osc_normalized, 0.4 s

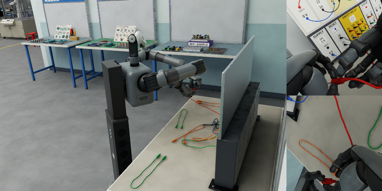R 523 37 148, 92 36 -15, 1 -42 -91, 28, tips 17 24 123, 26 69 124, 6 68 124, -13 41 66. L 562 39 138, 0 -37 -93, -33 88 -35, 0, tips 17 -33 107, 25 -55 109, 6 -45 64, -14 -42 57. Base. Camera -488 -1618 921, 31 87 -39, 93 -36 -6

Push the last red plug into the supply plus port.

[0.071, 0.033, -0.023, 0.004, -0.040, -0.069, 0.54, 0.000, 0.016, 0.000, -0.004, -0.019, 0.000, 0.000, -0.011, 0.000, 0.000, 0.000, 0.000, 0.000, 0.000, 0.000, 0.000, 0.000, 0.000, 0.99, 0.000, 0.000, 0.000, 0.000, 0.000, 0.000, 0.000, 0.000, 0.000, 0.000, 0.000, 0.000, 0.000, 0.000, 0.000]
